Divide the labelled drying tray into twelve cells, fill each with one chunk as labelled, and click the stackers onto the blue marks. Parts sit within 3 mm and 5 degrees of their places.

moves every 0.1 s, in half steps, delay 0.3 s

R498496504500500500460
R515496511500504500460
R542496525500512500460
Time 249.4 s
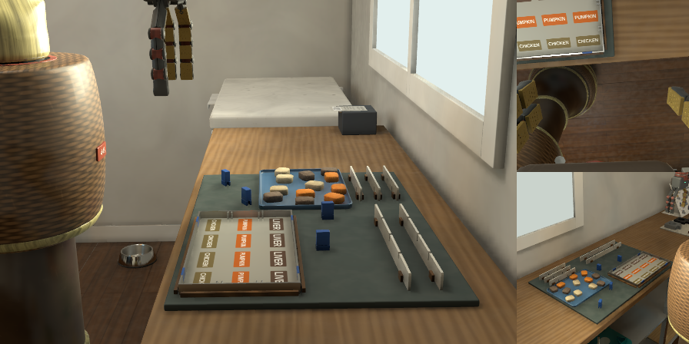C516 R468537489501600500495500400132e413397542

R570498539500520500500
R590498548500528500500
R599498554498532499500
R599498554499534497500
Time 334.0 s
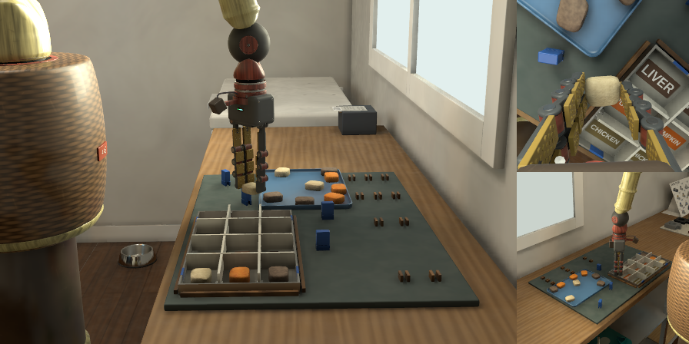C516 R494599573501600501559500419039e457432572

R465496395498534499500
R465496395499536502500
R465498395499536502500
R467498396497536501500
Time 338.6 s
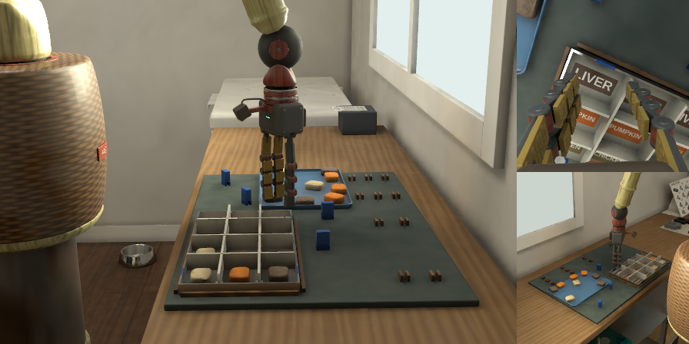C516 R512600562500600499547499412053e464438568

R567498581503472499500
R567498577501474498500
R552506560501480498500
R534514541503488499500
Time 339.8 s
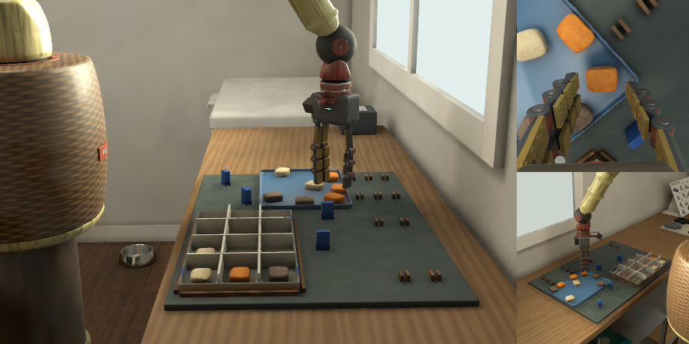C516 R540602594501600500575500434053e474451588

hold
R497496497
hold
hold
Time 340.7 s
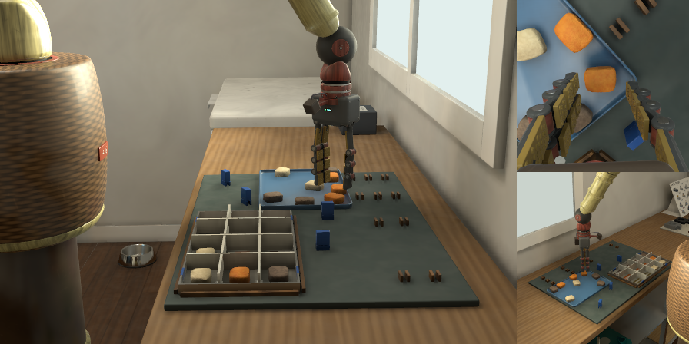C516 R540603594501600500575499434053e474453588

R496504498500500500500
hold
hold
hold
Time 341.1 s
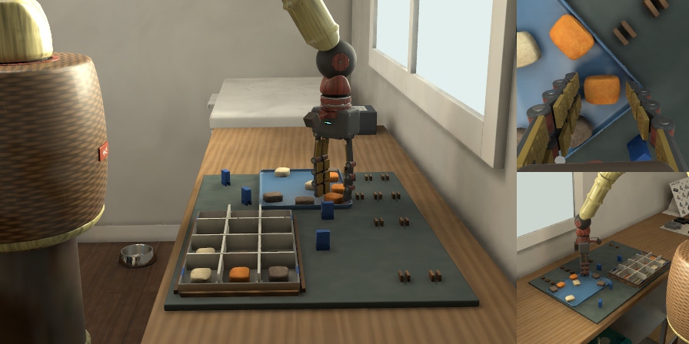C516 R540610595501600500576499435053e476457588

hold
hold
hold
hold
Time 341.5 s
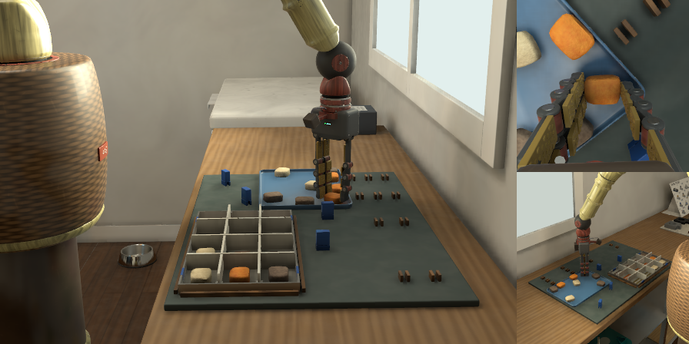C516 R540610595500600500575500434040e476458588

hold
R496494498
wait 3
R496468494500504500500
R491440485500508500500
R474434458501516498500
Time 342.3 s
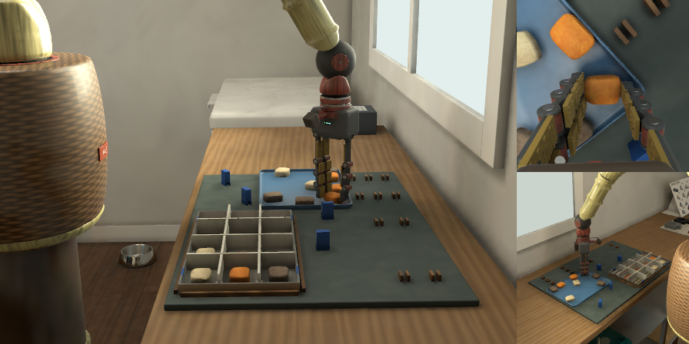C516 R540610595501600500575500434040e476457588

R452452429500524500500
R441474409500530500500
R439488404500530500500
R437498405499530502500
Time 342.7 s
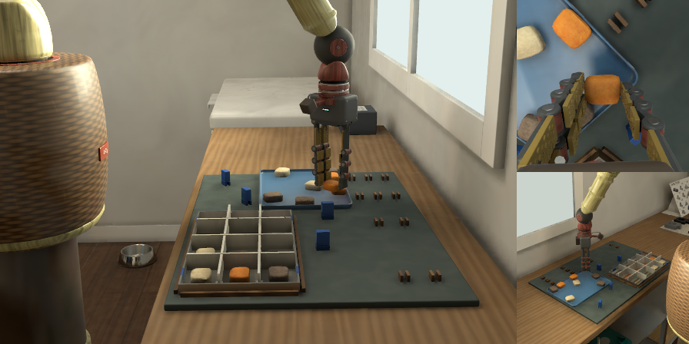C516 R538601591501600500571499430040e472449586

R438496406499530502500
R439496404499530502500
R437496403500530500500
R437498405500530500500
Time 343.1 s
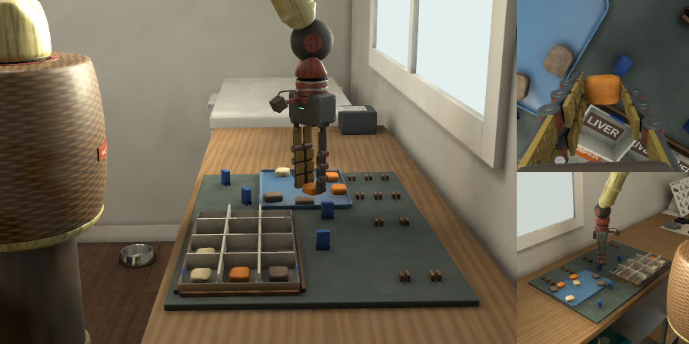C516 R525598572501600500554499416040e467441574

R437496405497530501500
R435496404497530501500
R439496404500528500500
R437498405499528502500
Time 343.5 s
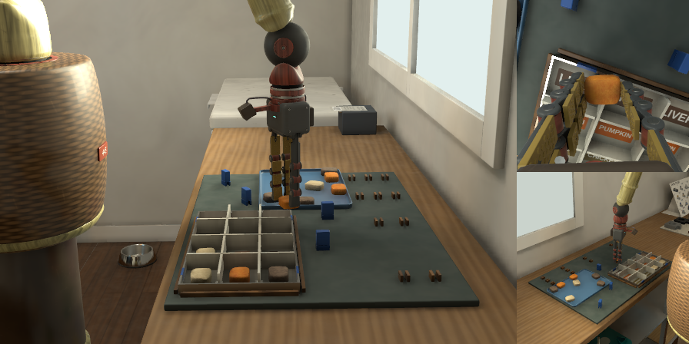C516 R512598551501600501534500406040e462437561

R440500408497528501500
R450506428497522501500
R465512450499514502500
R483508475499508502500
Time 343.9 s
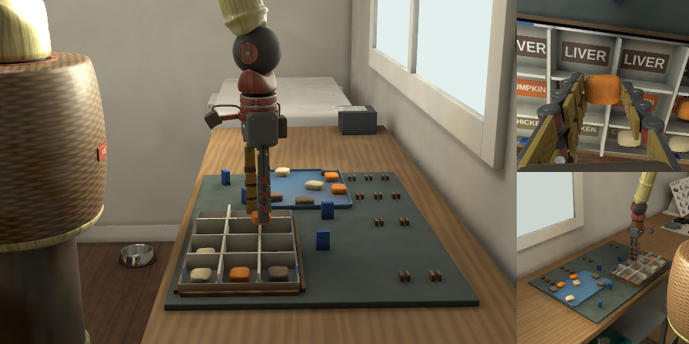C516 R499598531501600500513500401040e456435547

hold
hold
R498496504498498499500
hold
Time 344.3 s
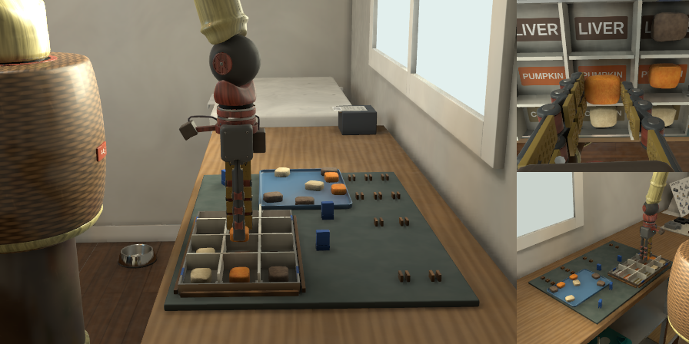C516 R491600519500600501501501400040e452437538

hold
hold
hold
R498496504
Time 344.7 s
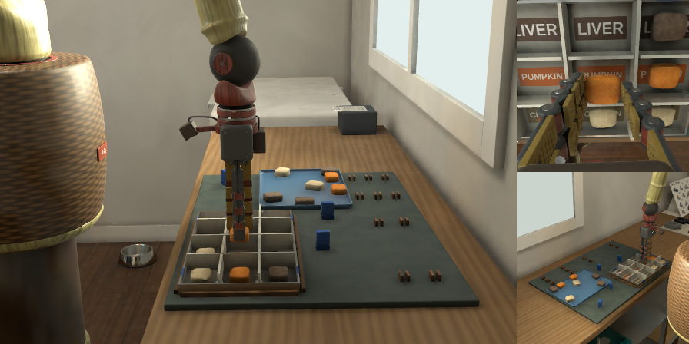C516 R491600519501600500501500400040e452436539

R500496504
hold
hold
hold
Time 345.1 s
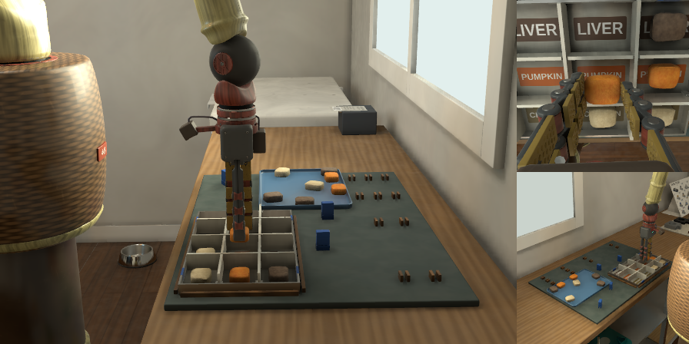C516 R491600519501600500501500400040e452436539

R499520502
R498542504
R498546504500502500500
R502530501500502500504
R497514503500500500500
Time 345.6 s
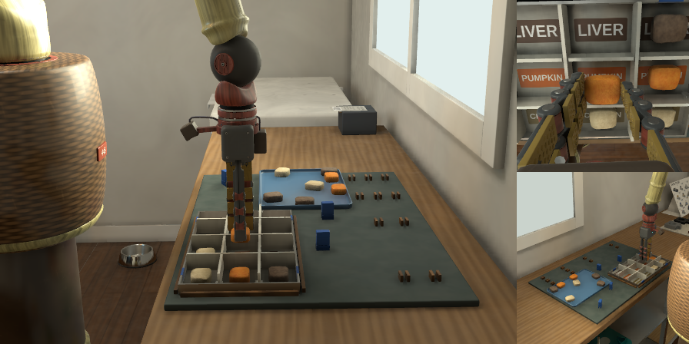C516 R491602519501600500501499400040e453438539

R497502503
R497498503
hold
hold
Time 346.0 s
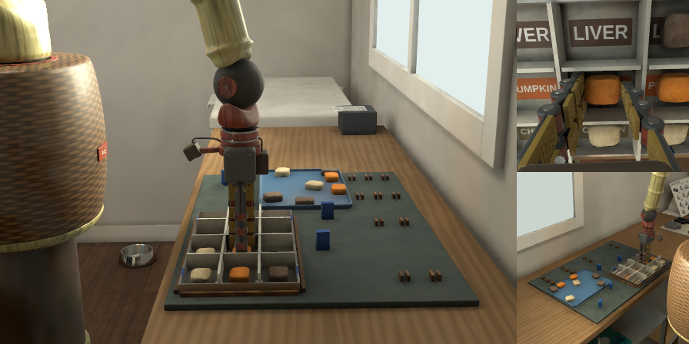C516 R492610519500600500501500400040e456444537

hold
hold
hold
R497468503500498500508
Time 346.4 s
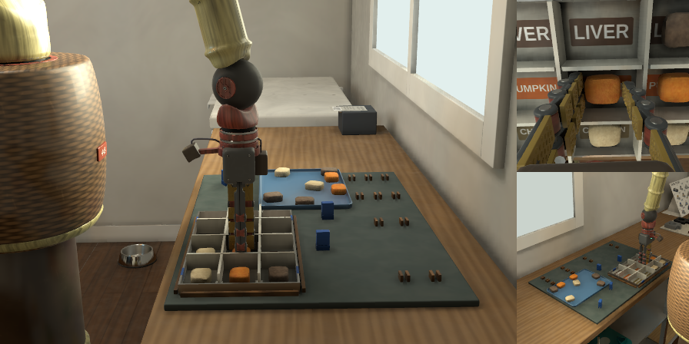C516 R492610519500600500501500400044e456444537

R500442509500494500500
R512442527499482497500
R520466550500470500500
R525484563499464502500
R529492565500462500500
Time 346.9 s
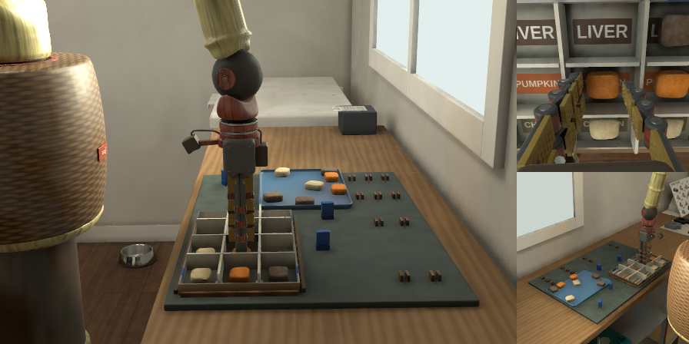C516 R492604520500600500503500400044e454440539

R527496564500462500500
R527496564500462500500
R525496563502462501500
R525496563503462499500
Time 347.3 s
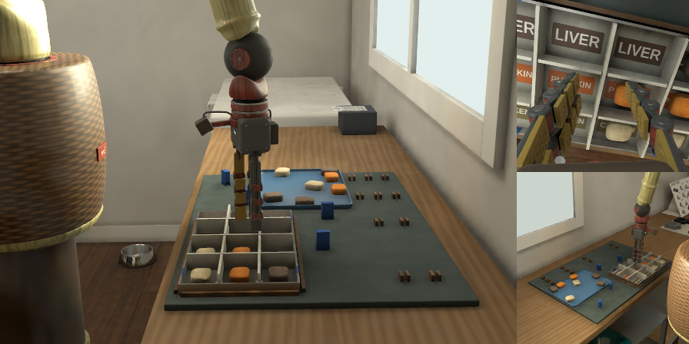C516 R497600532500600499527499404052e456436547

R528498562501462498500
R528498562501462498500
R527498564500462500500
R525496563502462501500
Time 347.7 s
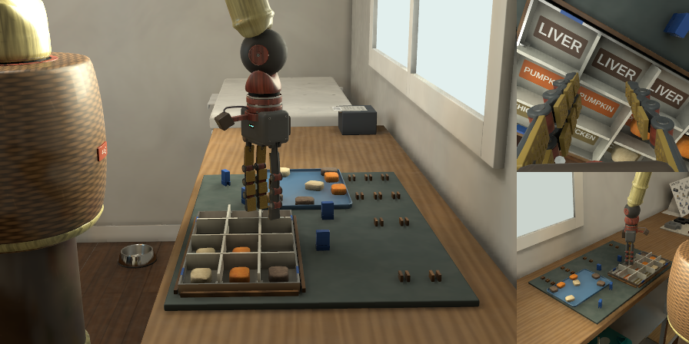C516 R503600545500600499553499415052e460437556

R525496563502462501500
R526496561501462498500
R526498561501462498500
R526498561503462499500
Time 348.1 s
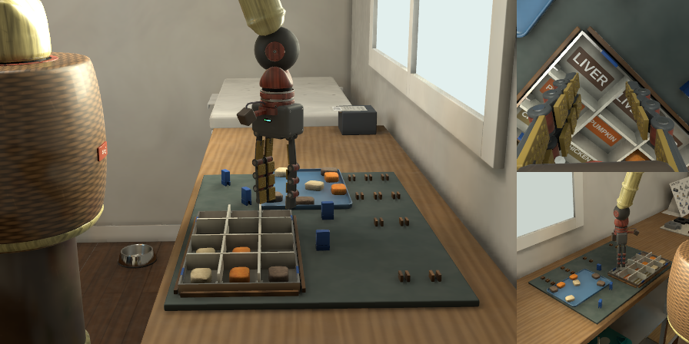C516 R509600559500600499575499434052e463438566

R526498561502462501500
R526496561500462500500
R526498561501462498500
R525500559503464499500
